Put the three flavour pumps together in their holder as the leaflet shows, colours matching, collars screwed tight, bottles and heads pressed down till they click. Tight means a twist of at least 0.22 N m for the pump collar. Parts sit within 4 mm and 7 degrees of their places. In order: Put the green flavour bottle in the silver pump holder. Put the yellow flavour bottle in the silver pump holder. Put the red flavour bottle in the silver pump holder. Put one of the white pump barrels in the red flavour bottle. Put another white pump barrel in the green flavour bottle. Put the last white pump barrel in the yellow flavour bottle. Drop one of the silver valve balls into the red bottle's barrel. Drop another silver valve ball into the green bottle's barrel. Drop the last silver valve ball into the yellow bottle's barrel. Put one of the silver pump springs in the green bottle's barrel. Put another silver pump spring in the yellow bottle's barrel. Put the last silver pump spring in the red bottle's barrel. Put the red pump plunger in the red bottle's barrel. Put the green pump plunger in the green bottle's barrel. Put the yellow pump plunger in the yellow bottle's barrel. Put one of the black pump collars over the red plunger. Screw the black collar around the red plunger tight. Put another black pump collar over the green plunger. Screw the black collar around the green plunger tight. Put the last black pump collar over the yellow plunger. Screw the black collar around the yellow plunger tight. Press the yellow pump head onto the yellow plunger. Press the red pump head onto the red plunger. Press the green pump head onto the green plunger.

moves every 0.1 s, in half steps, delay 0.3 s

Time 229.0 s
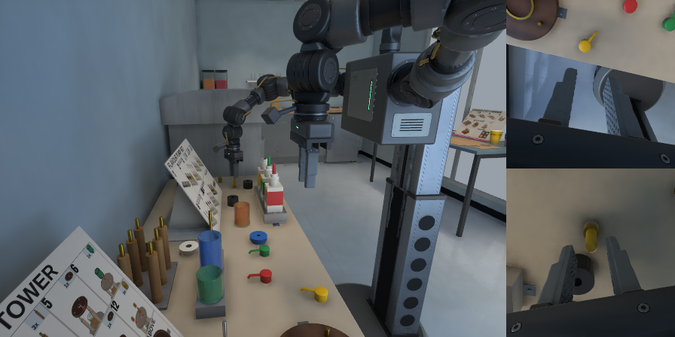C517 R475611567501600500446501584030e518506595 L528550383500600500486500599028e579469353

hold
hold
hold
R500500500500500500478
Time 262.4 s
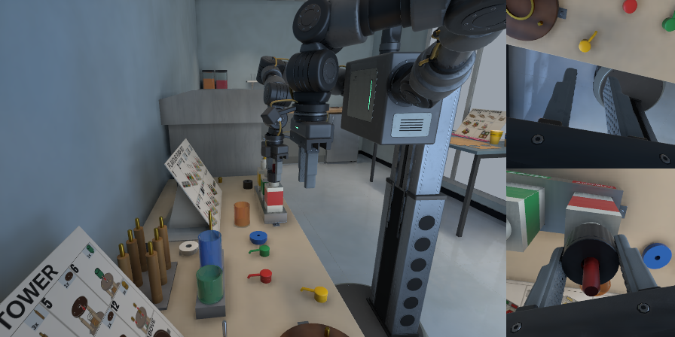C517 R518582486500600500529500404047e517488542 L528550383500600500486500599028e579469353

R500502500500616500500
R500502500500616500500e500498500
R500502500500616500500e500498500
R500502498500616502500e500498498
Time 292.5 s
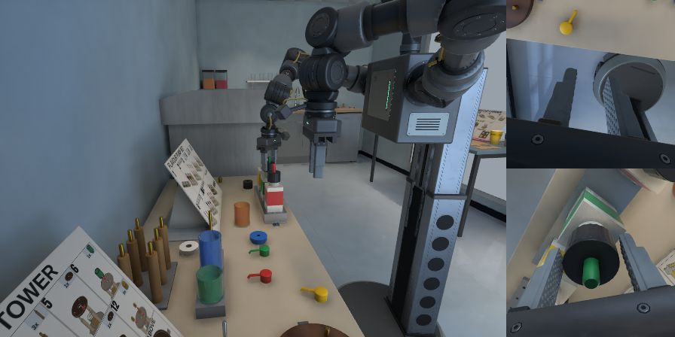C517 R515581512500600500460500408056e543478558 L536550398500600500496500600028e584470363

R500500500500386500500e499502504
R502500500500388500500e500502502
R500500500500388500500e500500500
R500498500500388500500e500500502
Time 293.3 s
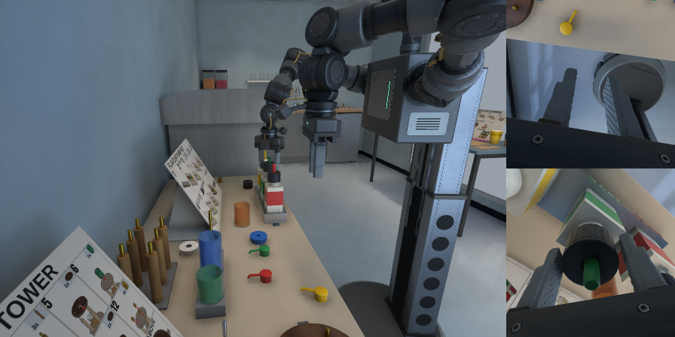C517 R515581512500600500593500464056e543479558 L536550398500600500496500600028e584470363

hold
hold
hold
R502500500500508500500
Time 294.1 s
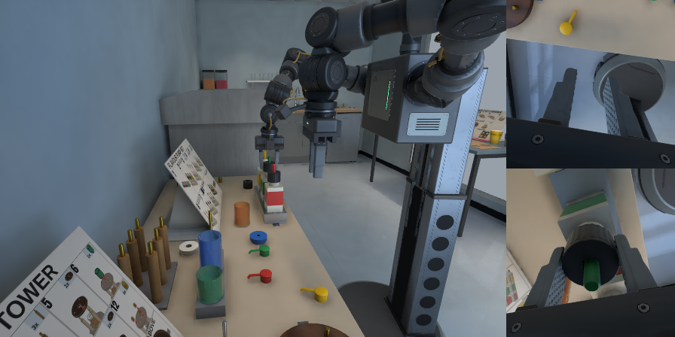C517 R515581512500600500600500492047e543480558 L536550398500600500496500600028e584470363

R500502500500618500500
R500502500500616500500
R502502500500618500500
R502502500500616500500e497516504
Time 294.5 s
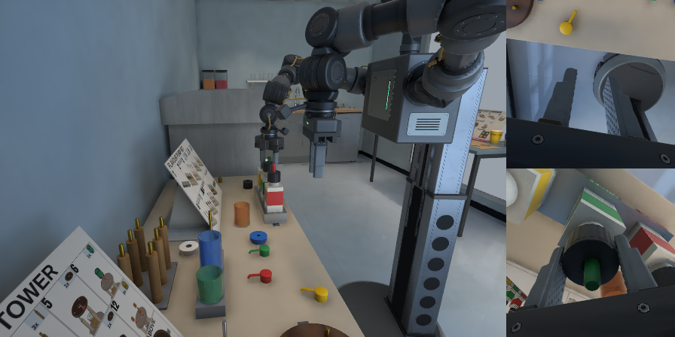C517 R515581512500600500564500423047e542486561 L536550398500600500496500600028e584470363

R500502500500616500500e499502504
R500502500500616500500e500500500
R500502500500616500500e500500500
R500502500500616500500e500500502
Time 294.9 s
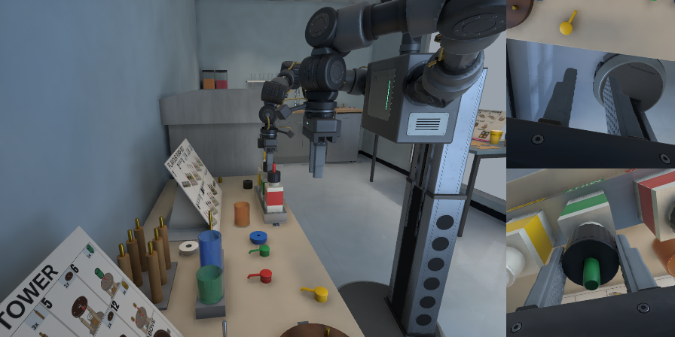C517 R515581512500600500485500401047e541489563 L536550398500600500496500600028e584470363

R500502500500616500500e500498500
R500502500500616500500
R500502500500616500500e500502502
R500502500500616500500e500502500
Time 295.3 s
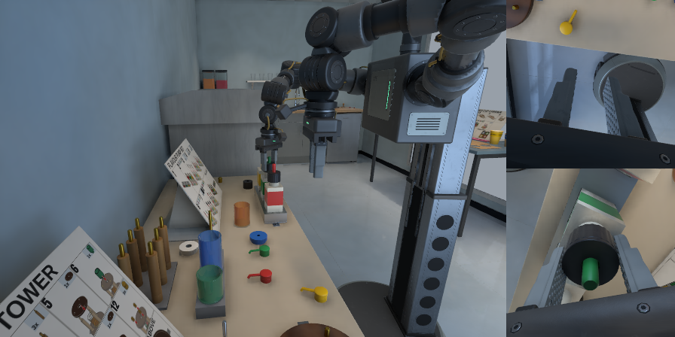C517 R515581512500600500417500444047e541489563 L536550398500600500496500600028e583470363

R502502500500616500500e500500498
R500502500500616500500e500500500
R500502500500616500500e500500500
R500502500500618500500e500500498
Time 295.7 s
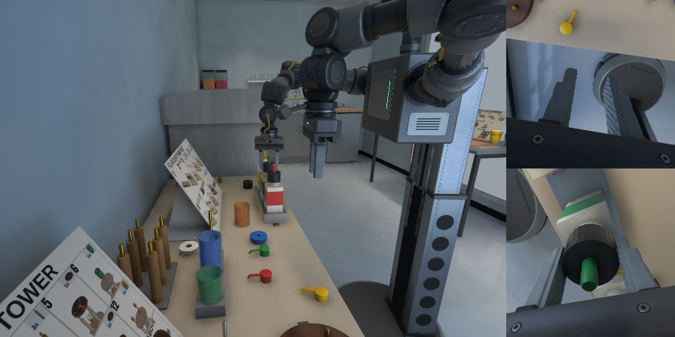C517 R515581512500600500403500523047e541490563 L536550398500600500496500600028e584470363

R500502500500616500500
R500502500500608500500e497518506
R500502500500572500500
hold
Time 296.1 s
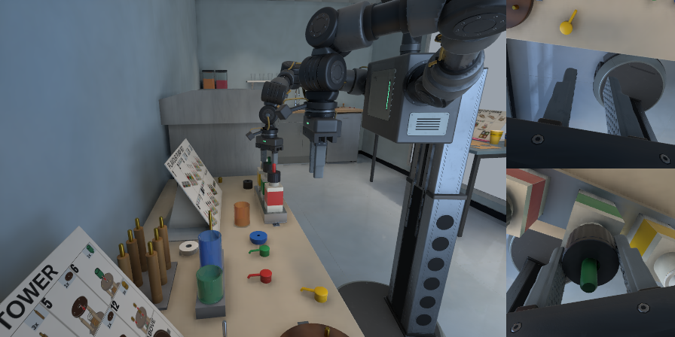C517 R515582512500600500451500587047e541491563 L536550398500600500496500600028e584470363

hold
hold
R500500500500500500510
R502500500500492500509
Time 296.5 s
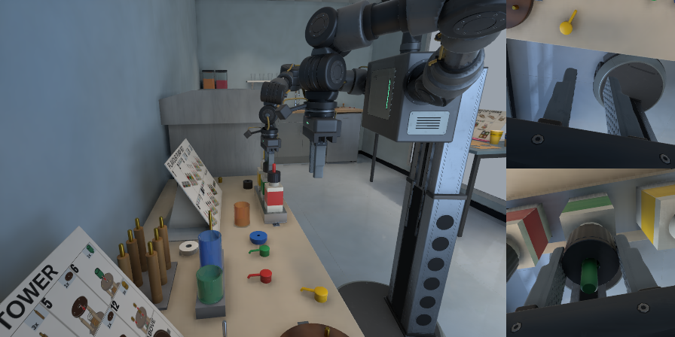C517 R515582512500600500480500598047e540492564 L536550398500600500496500600028e583469363

R502500500500454500500
R500498502502412500500
R500498500502390500500e505466491
R500498500500386500500
R500500500500384500500
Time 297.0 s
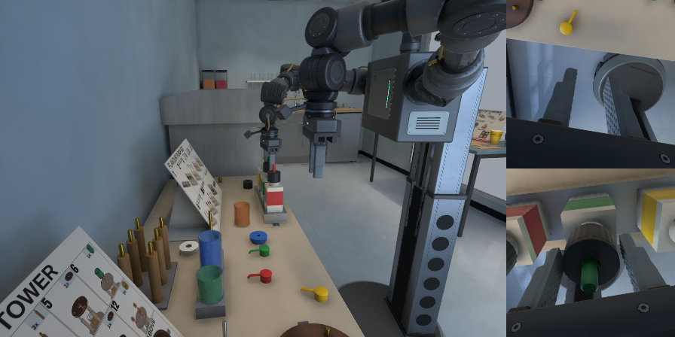C517 R515582512500600500460500592056e541491563 L536550398500600500496500600028e583469363

R500498500500386500500
R500500500500384500500e508466487
R502500500500384498500
R500498500500384500500
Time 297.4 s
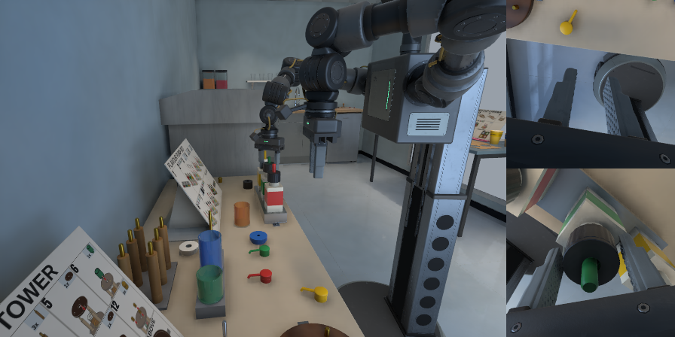C517 R515582512500600500406500534056e542485561 L536550398500600500496500600028e584470363

R500498500500386500500e503488494
R500500502500384500500e500498498
R500500502500386500500e500498500
R500500502500384500500e500500500
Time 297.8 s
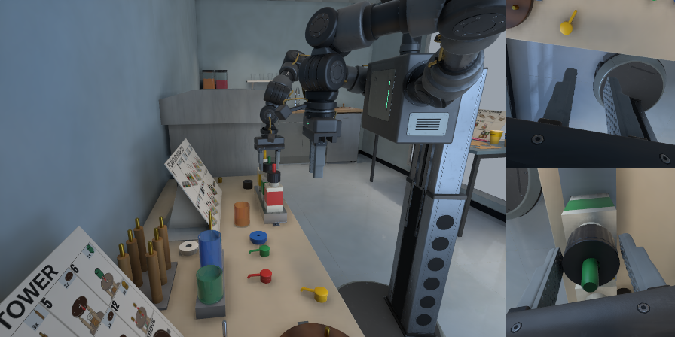C517 R515582512500600500411500454056e543479558 L536550398500600500496500600028e584470363

R500500500500386500500e500500498
R500500500500386500500e500500498
R500498500500386500500e500498500
R502500500500384500500e499502504
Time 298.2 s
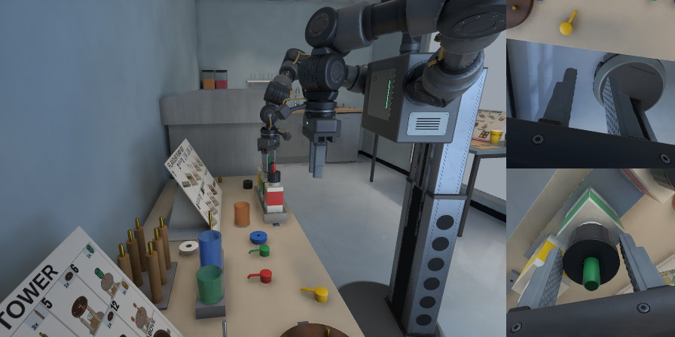C517 R515582512500600500473500404056e543480558 L536550398500600500496500600028e583470363

R500500500500384500500
R500500500500384500500e500500500
R500498500500384500500e497506504
R502502500500384498500
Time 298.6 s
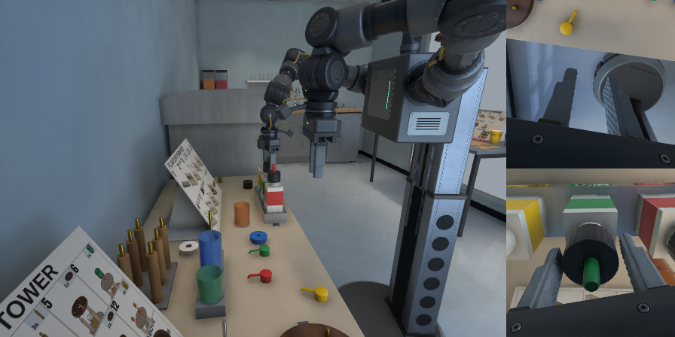C517 R515582512500600500552500415056e543479558 L536550398500600500496500600028e584470363

R500500502500394500483e500500502
R500498500500430500500
hold
hold
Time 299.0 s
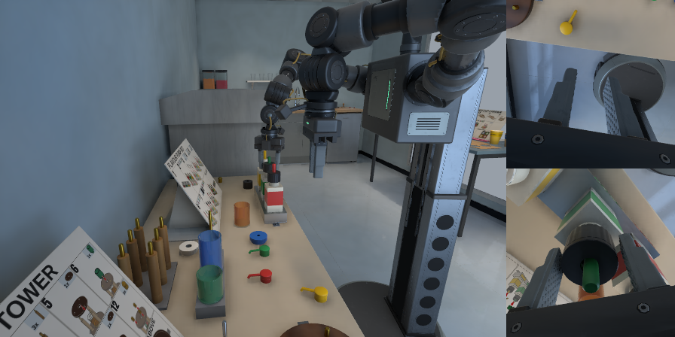C517 R515582512500600501598500480056e543479557 L536550398500600500496500600028e584470363

R500500500500508500500
R500500500500546500491
R500502500500588500500
R500502500500610500500
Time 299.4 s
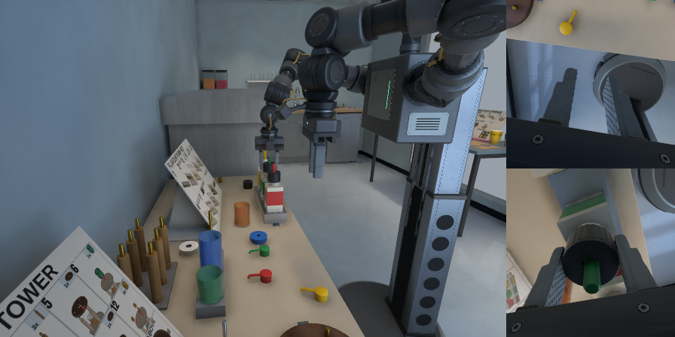C517 R515582512500600500600500500047e543479558 L536550398500600500496500600028e584470363

R500502500500616500500
R500502500500616500500
R500502500500616500500
R500502500500616502500
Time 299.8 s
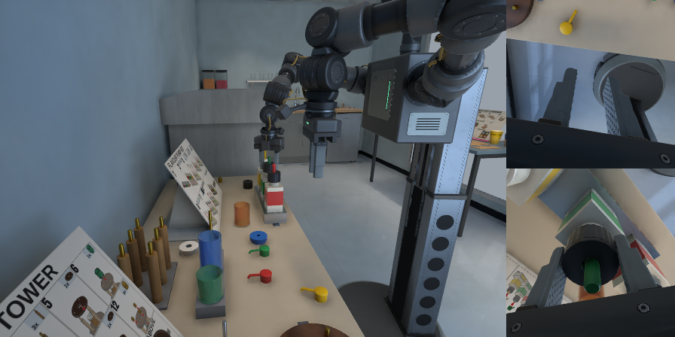C517 R515582512500600500582500443047e542485561 L536550398500600500496500600028e584470363

R500502500500618502500e497516504
R500502500500616500500e499502504
R500502500500616500500e500498498
R500502500500616500500e500502500
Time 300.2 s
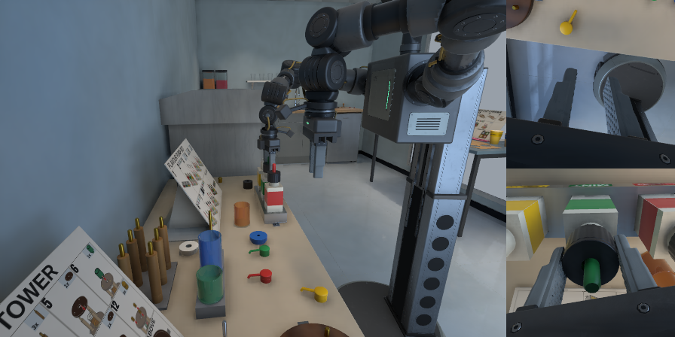C517 R515582512500600500513500401047e541490563 L536550398500600500496500600028e584469363

R500502500500614500500e500500500
R500502502500616500500e500500498
R500502502500616500500e500502500
R500502502500616500500e500500500
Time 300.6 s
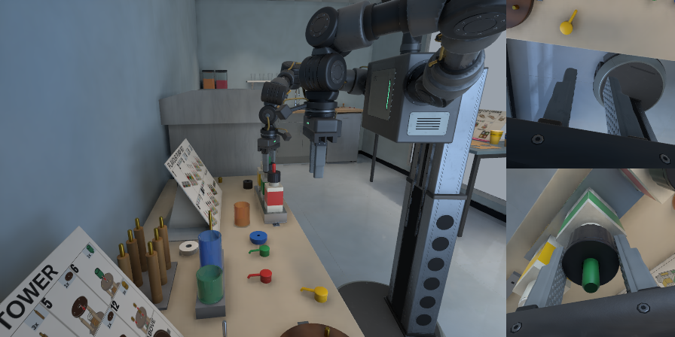C517 R515582512500600500436500423047e541490563 L536550398500600500496500600028e584470363

R500502502502616500500e500502500
R500502502502616500500e500500498
R502502502500616500500e500502502
R502502502500616500500e500500502
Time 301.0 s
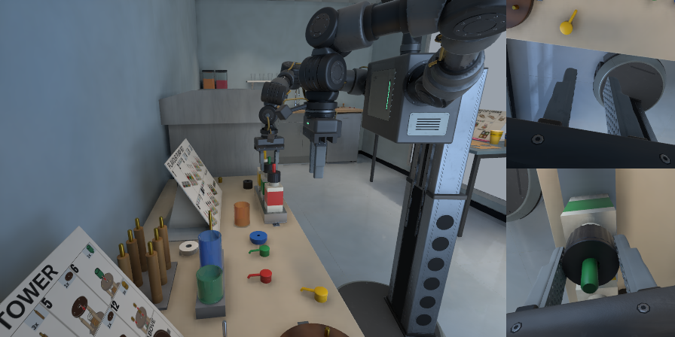C517 R515582512500600500400500496047e541490563 L536550398500600500496500600028e584470363

R502502502502616500500e500500500
R502502502502616500500e500504500
R502502500500608500500
R502502500500570500500
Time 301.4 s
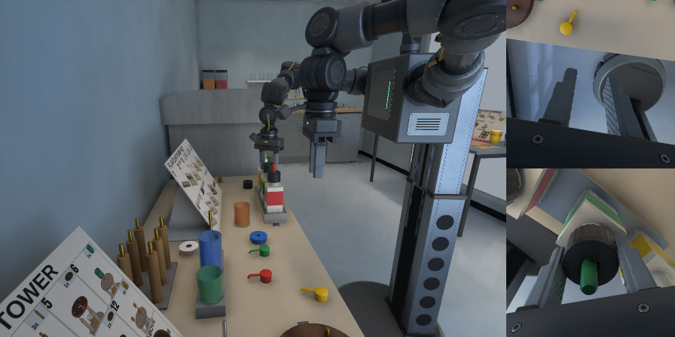C517 R515582512500600500429500570047e541490563 L536550398500600500496500600028e584470363

R502502500502528500500
hold
hold
R502500500500498500510
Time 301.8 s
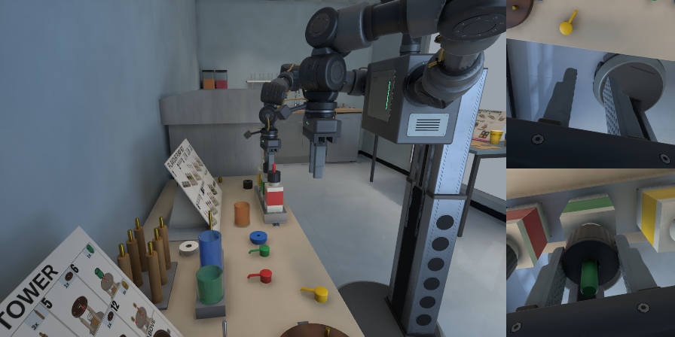C517 R515582512500600500483500599047e541493564 L536550398500600500496500600028e584470363

R502500500500492500509
R502500500502454500500
R500498500500410500500e503472492
R500498500500388500500
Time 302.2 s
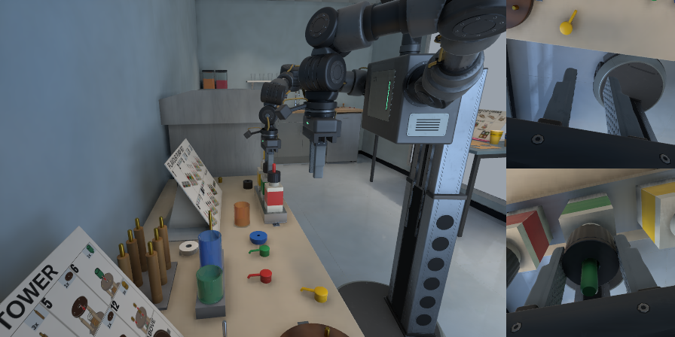C517 R515582512500600500484500599047e541493564 L536550398500600500496500600028e584470363

R500498502500384500500
R500500500500384500500
R500500500500384500500e506470485
R500500500500384500500
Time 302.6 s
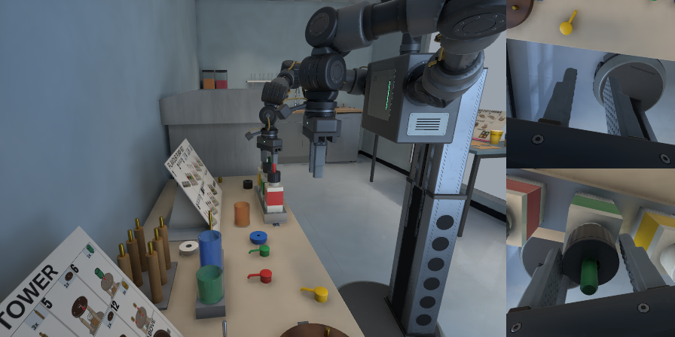C517 R515582512500600500429500571056e541487562 L536550398500600500496500600028e584470363

R502498500500384500500
R500498500500384500500
R500500500500384500500e503488492
R500500500500384500500e500498498
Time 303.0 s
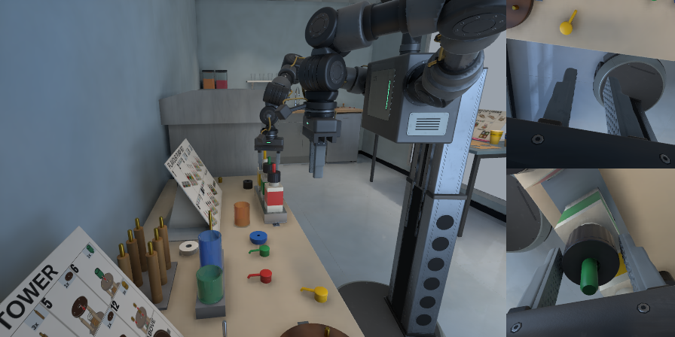C517 R515582512500600500400500496056e543482559 L536550398500600500496500600028e584470363

R500500502500386500500e500500502
R500500502500384500500e500500498
R500500500500384500500e500500498
R500498500500382500500e500500500
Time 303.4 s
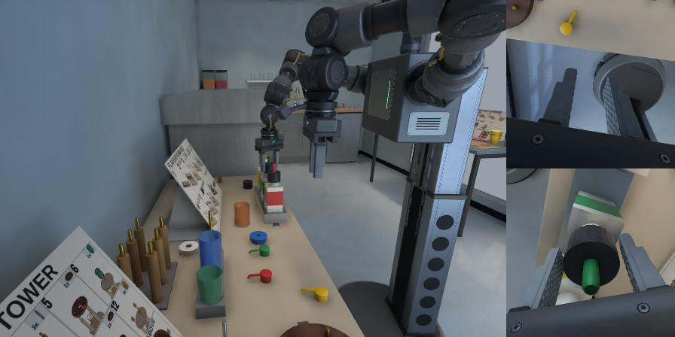C517 R515582512500600500436500424056e543480558 L536550398500600500496500600028e583469363

R500500500500382500500e500500498
R500500500500384500500e500500498
R500500500500384500500e500502502
R500498502500386500500
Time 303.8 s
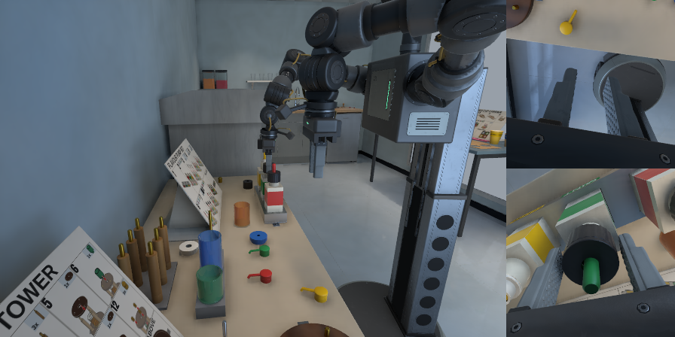C517 R515582512500600500513500401056e543480558 L536550398500600500496500600028e584470363

R502500502500384500500e500498500
R502500500500382500500e498506502
R502500500500392498483
R498500500500430500500
